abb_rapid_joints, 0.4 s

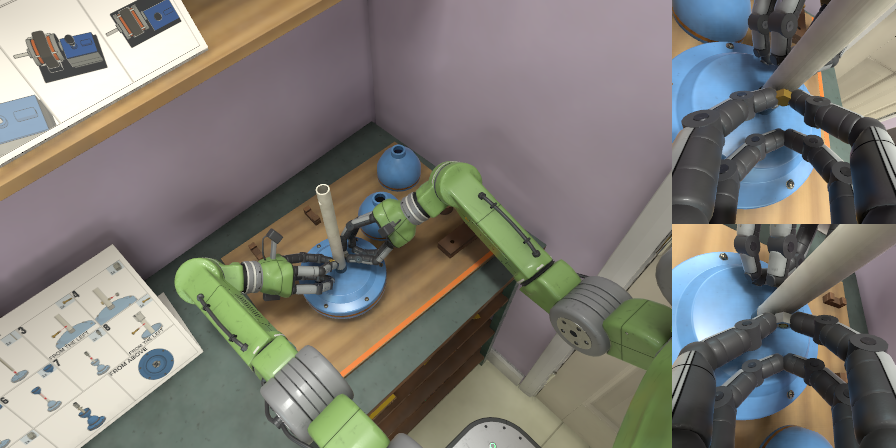R joints 2 -21 61 67 76 -94 17, 564 -33 966, 40 71 -57, 84 -3 55, 8, tips 19 -12 146, 18 12 146, -18 5 143, -18 -7 143. L joints 4 29 43 12 110 -139 70, 557 34 963, -31 -82 -49, -87 3 49, 6, tips 18 10 146, 18 -12 146, -18 -4 145, -18 5 144. Torso joints 732. Base. Camera 130 231 1786, 50 -28 -82, -63 -77 -12
T_ROB_R: MoveAbsJ [2.1,-20.7,61.2,66.6,76.1,-94.3,16.5], vmax, fine, tool0;
T_ROB_R: g_MoveTo 7.9;
T_ROB_R: Set_thumb [18.6,-12.0,146.0];
T_ROB_R: Set_index [18.4,11.9,145.9];
T_ROB_R: Set_middle [-18.4,4.9,143.4];
T_ROB_R: Set_ring [-18.4,-6.8,143.4];
T_ROB_L: MoveAbsJ [4.3,28.8,43.3,12.3,109.8,-139.0,69.6], vmax, fine, tool0;
T_ROB_L: g_MoveTo 6.2;
T_ROB_L: Set_thumb [17.7,10.2,145.9];
T_ROB_L: Set_index [18.4,-12.0,146.4];
T_ROB_L: Set_middle [-18.4,-3.9,144.7];
T_ROB_L: Set_ring [-18.4,5.2,144.4];
Set_torso [732.3];
Set_base [0.0,0.0,0.0];

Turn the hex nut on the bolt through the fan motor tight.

T_ROB_R: MoveAbsJ [2.1,-14.4,64.9,56.0,80.5,-106.2,31.6], vmax, fine, tool0;
T_ROB_R: g_MoveTo 0.0;
T_ROB_R: Set_thumb [18.5,2.9,138.8];
T_ROB_R: Set_index [18.4,-9.2,135.6];
T_ROB_R: Set_middle [-18.4,-9.6,135.4];
T_ROB_R: Set_ring [-18.4,7.9,135.6];
T_ROB_L: MoveAbsJ [4.5,18.0,49.8,23.3,106.1,-134.1,61.2], vmax, fine, tool0;
T_ROB_L: g_MoveTo 0.0;
T_ROB_L: Set_thumb [18.9,-18.3,128.7];
T_ROB_L: Set_index [19.4,30.9,115.5];
T_ROB_L: Set_middle [-18.4,32.0,117.6];
T_ROB_L: Set_ring [-18.4,-30.9,118.3];
Set_base [-0.2,0.1,0.0];
